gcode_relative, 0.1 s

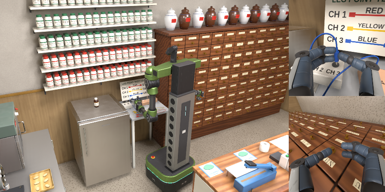R 223 -710 55, 17 -64 -75, 8 77 -64, 20, tips 0 -19 130, 12 18 131, -12 18 131. L 628 88 99, 100 4 -1, 4 -100 -4, 4, tips 0 10 127, 12 -10 129, -12 -11 129. Base. Camera -1659 1605 1385, 73 -54 -41, -60 -80 0

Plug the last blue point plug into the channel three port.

T1 G91 G1 X0.0 Y0.0 Z0.0 A0.0 B0.0 C0.0 S20.1
T2 G91 G1 X3.7 Y0.9 Z-1.1 A0.0 B0.0 C0.0 S0.0
